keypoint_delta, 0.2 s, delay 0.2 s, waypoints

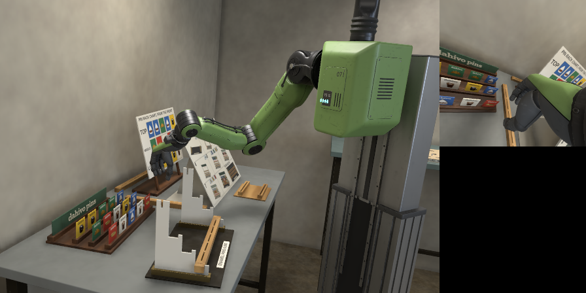R -167 404 1235, 2 100 7, -74 -3 67, 40, tips 15 20 124, 21 75 125, 4 75 126, -13 76 121. Base. Camera 552, 2 23 97, 100 -7 0

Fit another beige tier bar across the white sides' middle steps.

R499505506495500497507501497t500500499i500500500m500500500r500500500 B501500499
